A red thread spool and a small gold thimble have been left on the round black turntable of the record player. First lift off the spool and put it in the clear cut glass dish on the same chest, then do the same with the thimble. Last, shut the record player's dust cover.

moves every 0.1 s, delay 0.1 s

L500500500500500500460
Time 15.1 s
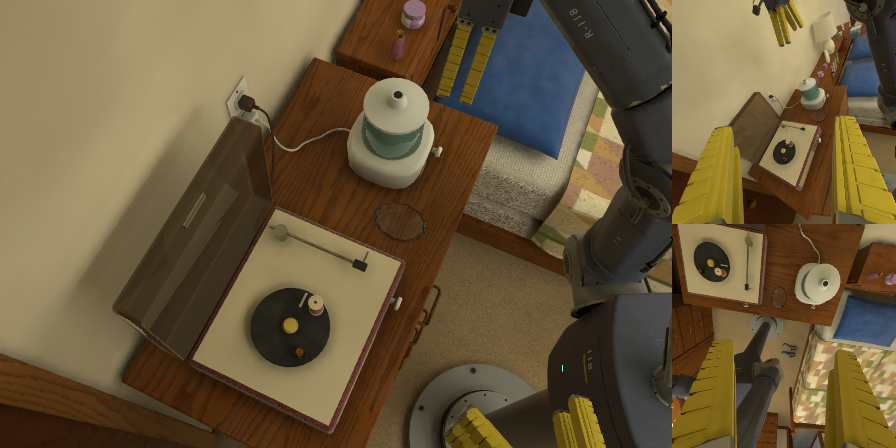C566 R544655381500600500537500593110e597643332 L545654267473534590591538512110e537705173

L497505503500499499460
L492513509500496498460
L486523516500493496500
L481531520500491495460
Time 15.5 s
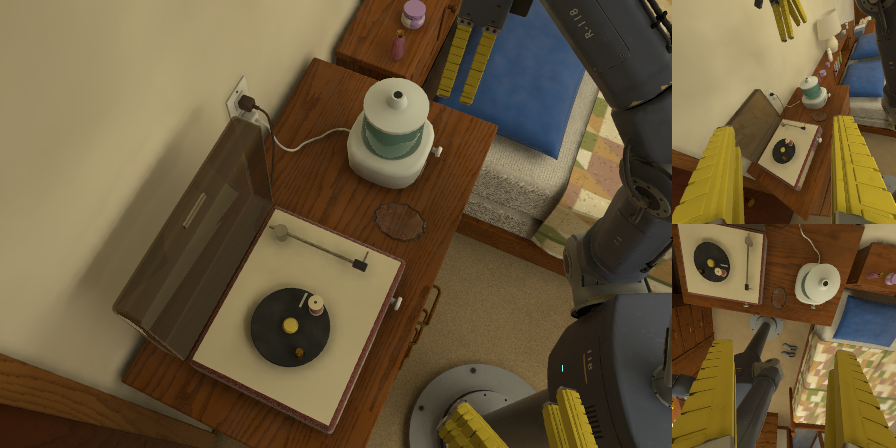C566 R544655381500600500537500593110e597643332 L544656269472535589592537515108e537707174

L478535523500490494460
L477538525500489494461
L477539526500488494500e488513513
L476539526500488494500
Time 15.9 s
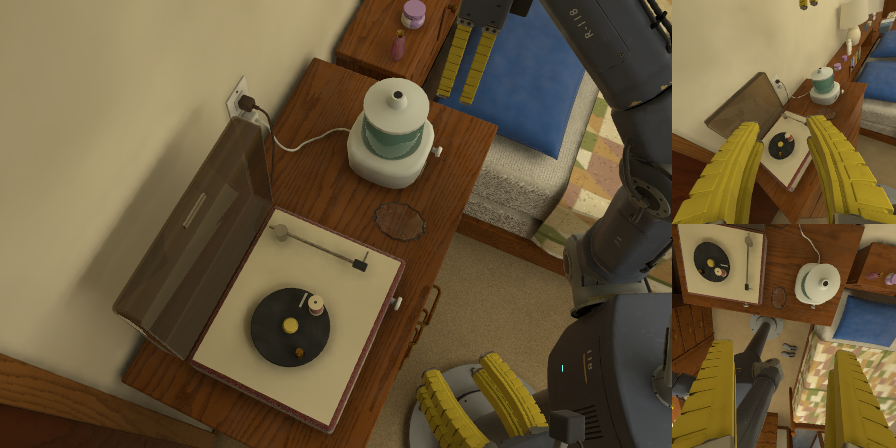C566 R544655381500600500537500593110e597643332 L535671279462537584591529529058e533712176

L476539526500489493500
L476540525500489493500
L476539525500488494500
L477539526499488494500
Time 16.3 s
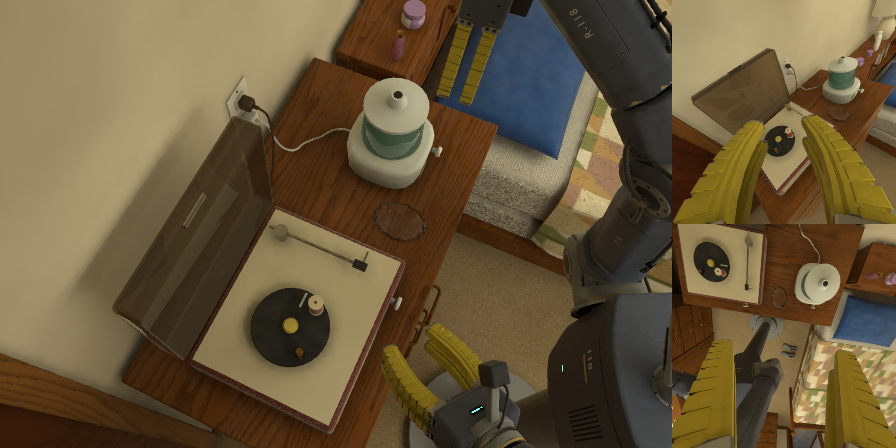C566 R544655381500600500537500593110e597643332 L523690292450542576587519546047e527718183

L477539526499488493500
L477539525500488493500
L476539525500488494500e489513526
L476539526500488494500
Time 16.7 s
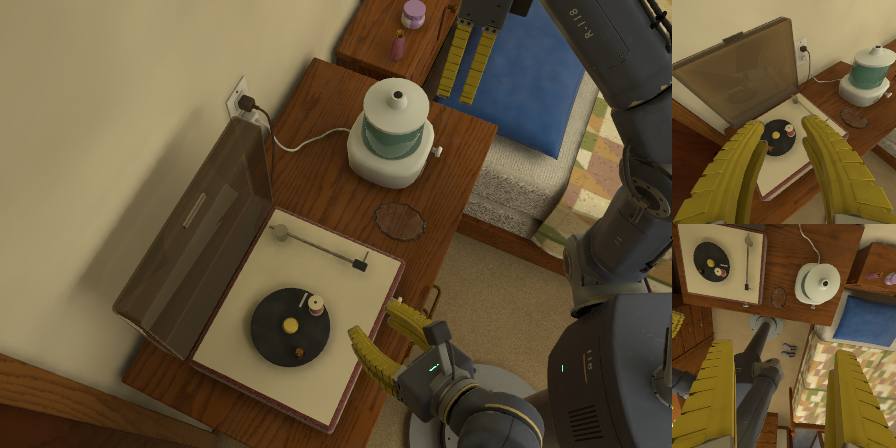C566 R544655381500600500537500593110e597643332 L512708303442548566579511561047e523721192

L477540526500488494500
L477539525500488494500
L477539525500489494500e495502522
L477539524500490494500e498495518
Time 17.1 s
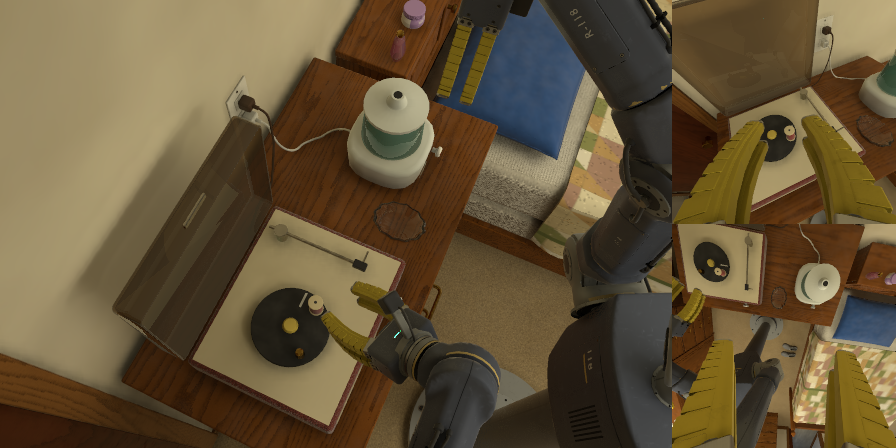C566 R544655381500600500537500593110e597643332 L502725314436554555567504574047e519727204

L480537520500493496500e498500515
L482535516500496498500e497508512
L485528512500498499500e498505507
L490521508500499499500e499503504
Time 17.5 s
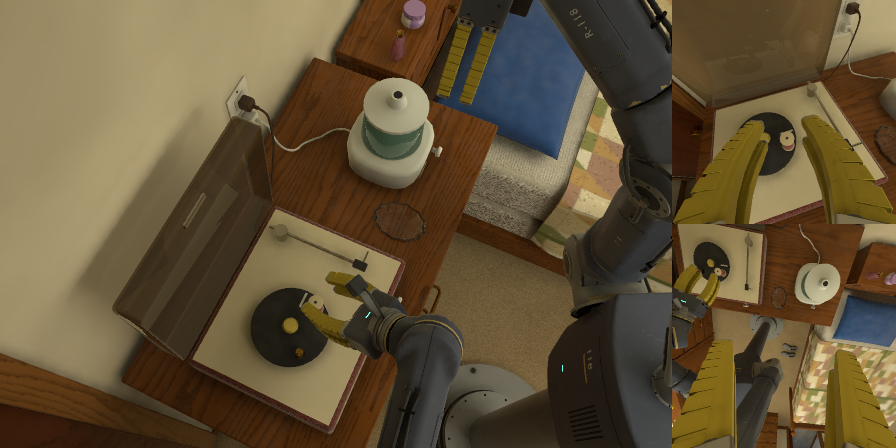C566 R544655381500600500537500593110e597643332 L494739322434557549560501580047e517728211

L495511504e499503502
L498504501e500502500
hold
hold
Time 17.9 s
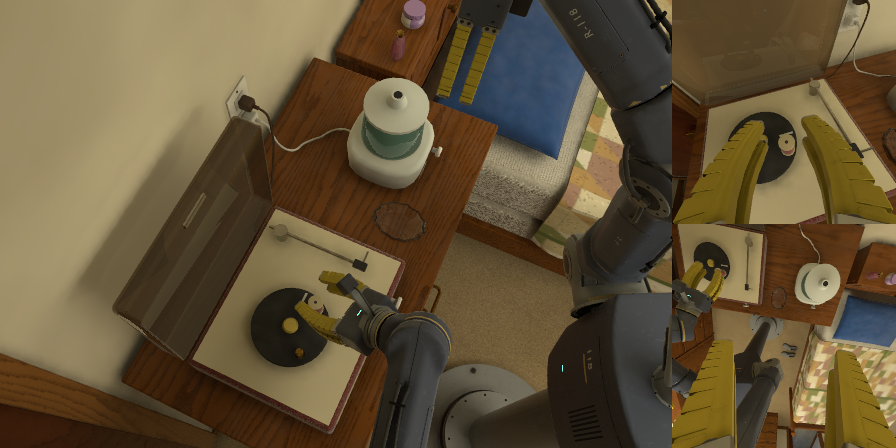C566 R544655381500600500537500593110e597643332 L491745324434558549560500580047e517729212

L500501500
L497507502
L494513505
L493516506
L494516505
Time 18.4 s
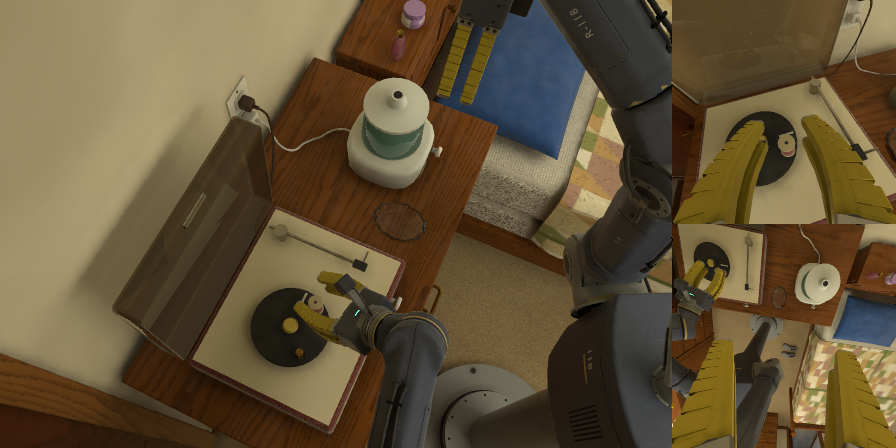C566 R544655381500600500537500593110e597643332 L490748325434558549560500580047e516731213

L495514503
L497511502e500501500
L499506501
hold
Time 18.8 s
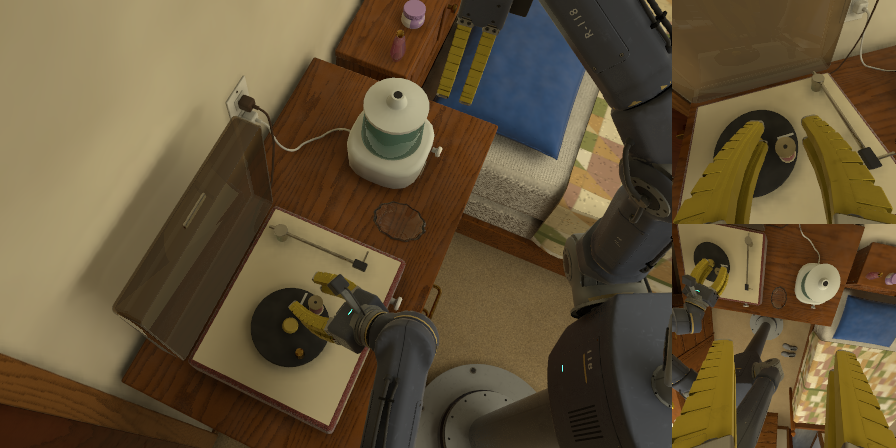C566 R544655381500600500537500593110e597643332 L488754327434558549560500580047e516734214

hold
hold
L500500500500500500460
L500500500500500500460
L500500500500500500460
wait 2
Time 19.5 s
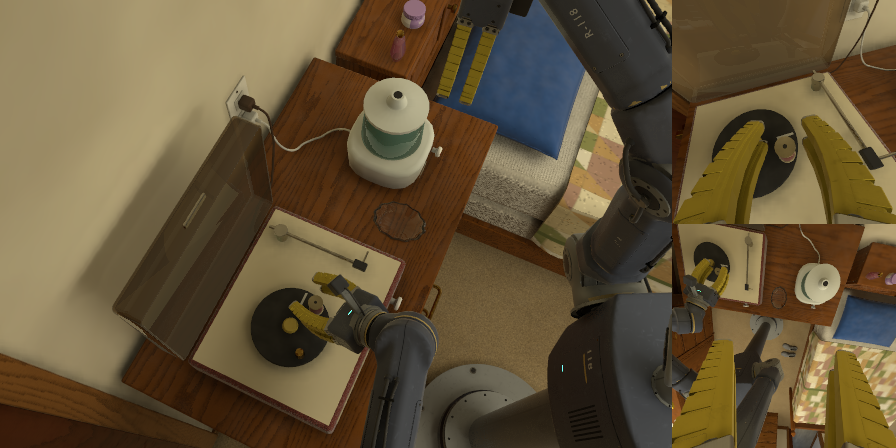C566 R544655381500600500537500593110e597643332 L488755327434557549560500580043e516734214

L500500500500500500462
hold
hold
L500496500
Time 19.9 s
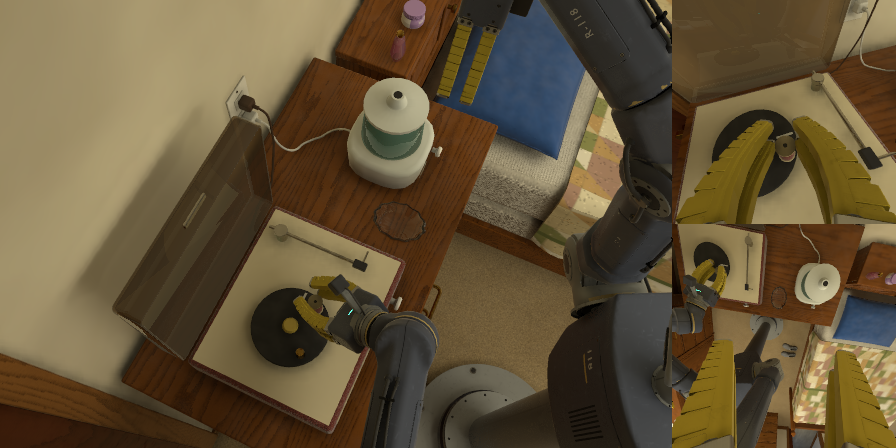C566 R544655381500600500537500593110e597643332 L488754327434557549560500580023e516734214

L500487501
L506479507500502500500
L517478517500505500500
L526484527500507500500
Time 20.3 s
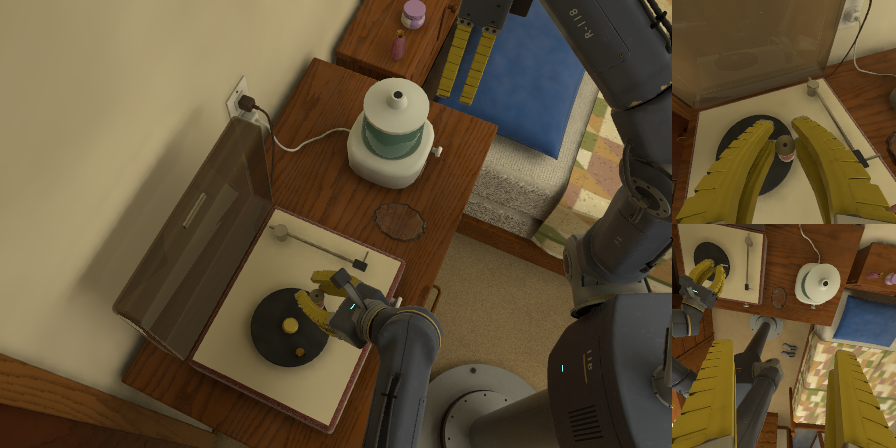C566 R544655381500600500537500593110e597643332 L490748329436558550561500579022e516730215

L532492533500508501500
L535498535500509500500
L536500536500510500500
L536500536500510500500
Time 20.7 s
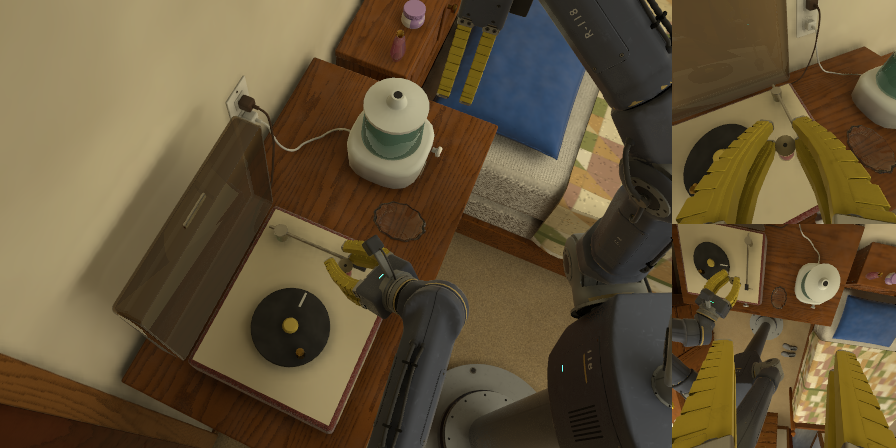C566 R544655381500600500537500593110e597643332 L504745343442558558571500571022e517727226

L536500536500509500500
L535501536501509500500
L535502536501510500500
L534507534500509500500e506497529
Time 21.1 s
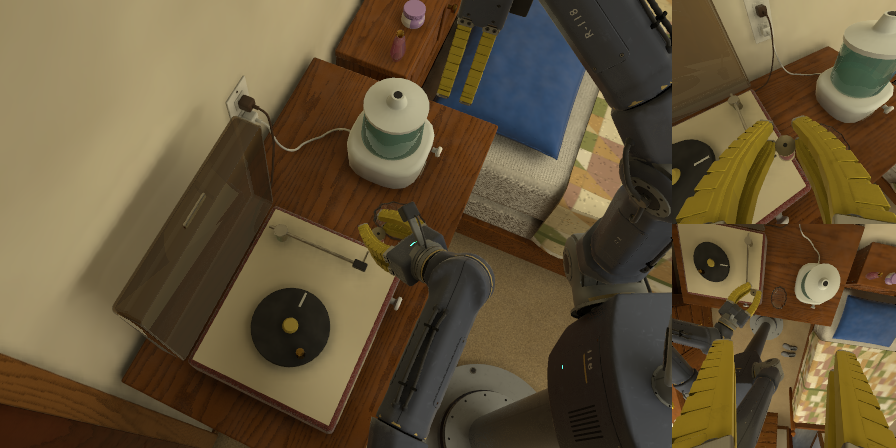C566 R544655381500600500537500593110e597643332 L520745359451557565580500560022e518726240

L531515531500507500500e507494527
L526522525500505500500e505502524
L519527519e504503518
L513526513e504500513
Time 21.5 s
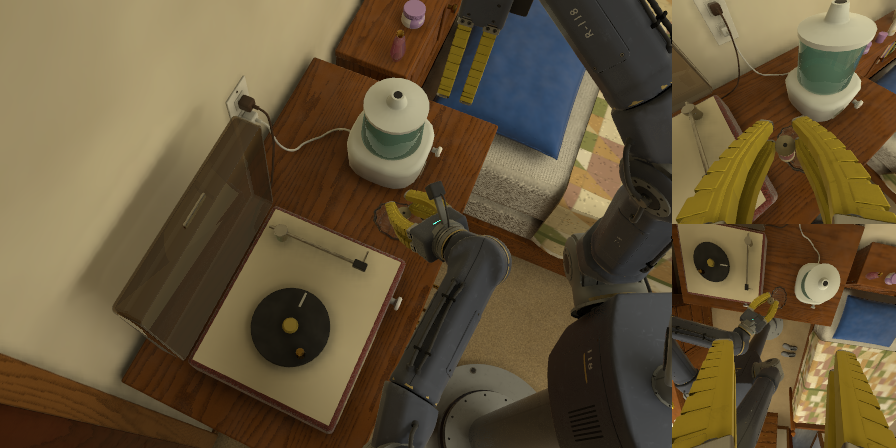C566 R545655381500600500537500593110e597643332 L531751371456558569585501553022e521726252

L509520508e502502508
L505512504e500505504
L501506501e500503501
Le500501499
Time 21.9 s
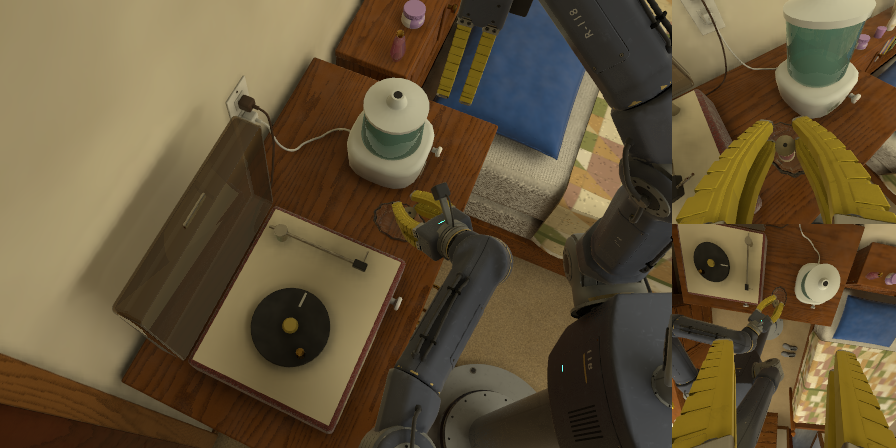C566 R544655381500600500537500593110e597643332 L535760375457557570585500552022e522727257

hold
hold
L500510501
L500522502
L500527502
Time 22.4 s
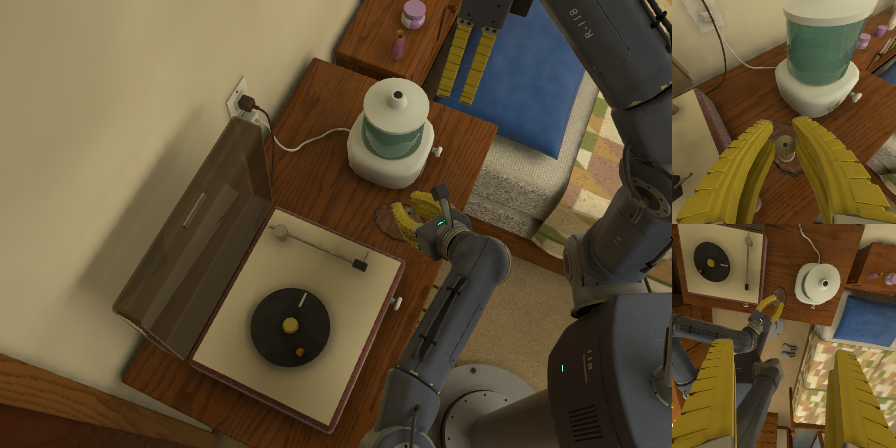C566 R544655381500600500537500593110e597643332 L535761375457557570585500552022e522728257

L500527500
L500521500
L500515500
L500507500
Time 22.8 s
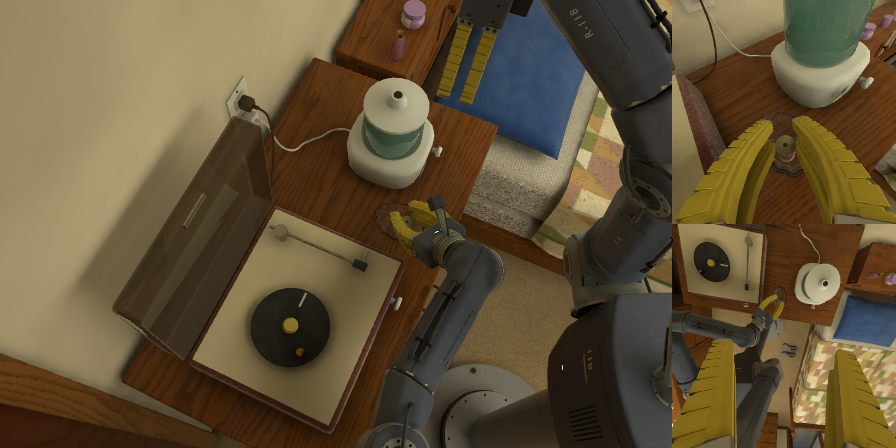C566 R544655381500600500537500593110e597643332 L535773376457557570585500552022e521736258

hold
hold
L500500500500501500511
hold
hold
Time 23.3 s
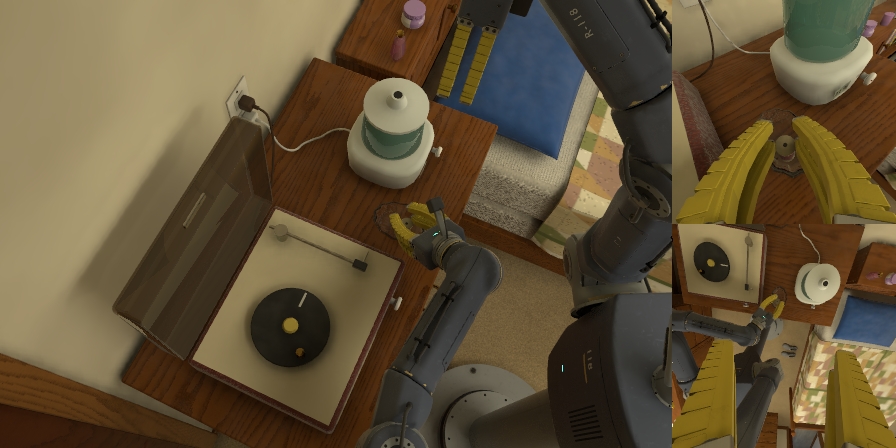C566 R544655381500600500537500593110e597643332 L535775376457557570585500552022e520737258

hold
hold
hold
L500498500
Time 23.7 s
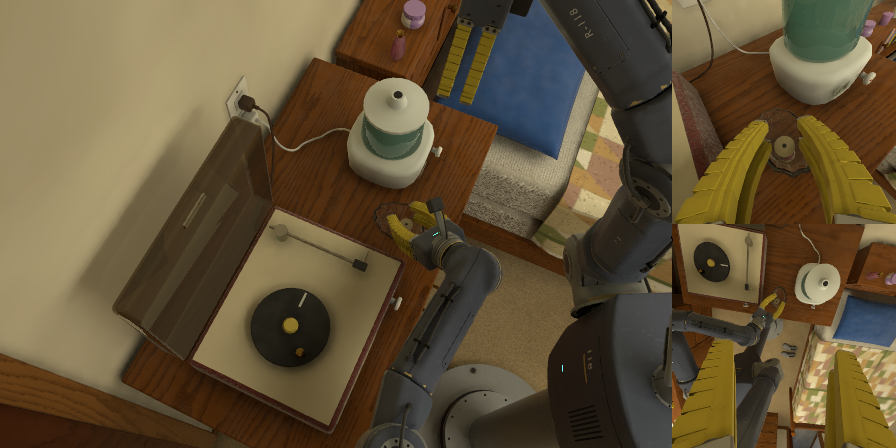C566 R544655381500600500537500593110e597643332 L535775376457557570586500552035e520737258

L500489500
L499477500
L499465499
L498456497500499500500
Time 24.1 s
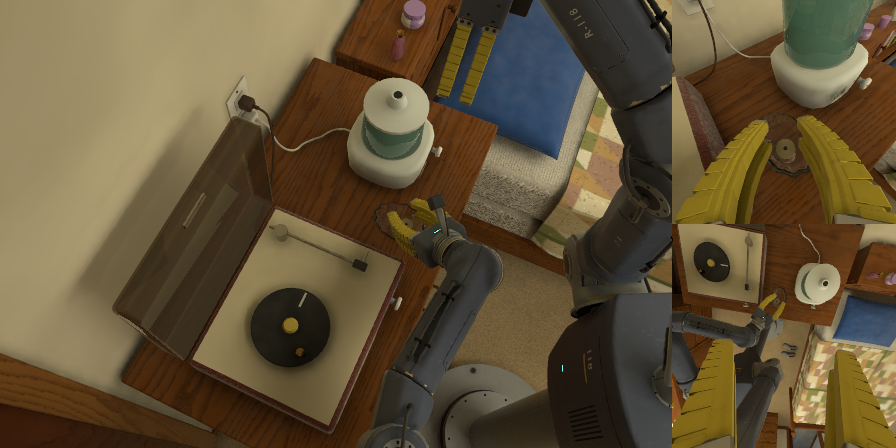C566 R544655381500600500537500593110e597643332 L535770376457557570586500552035e521734258

L493454490500497499500e504466489
L487458481499495499500
L478469469499493499500
L472483461499492499500
